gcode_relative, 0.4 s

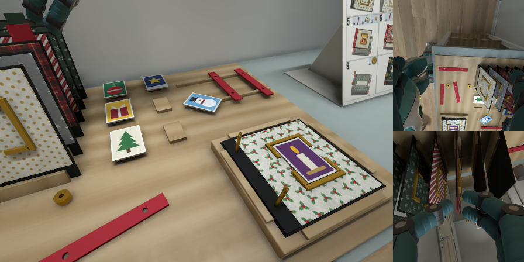R 528 45 189, -11 71 -70, -98 3 18, 11, tips 0 -16 145, 12 13 146, -12 12 146. L 289 342 354, 1 0 -100, 100 0 1, 126, tips 0 75 145, 12 -74 147, -12 -74 147. Base. Head -22 42. Camera 186 -31 245, 69 -28 -67, -37 -93 0

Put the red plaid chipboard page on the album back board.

T1 G91 G1 X-2.6 Y13.8 Z-15.9 A0.1 B0.0 C0.6 S13.4
T1 M100 (index) 0.0 1.6 0.8
T1 M100 (middle) 0.0 2.2 0.6
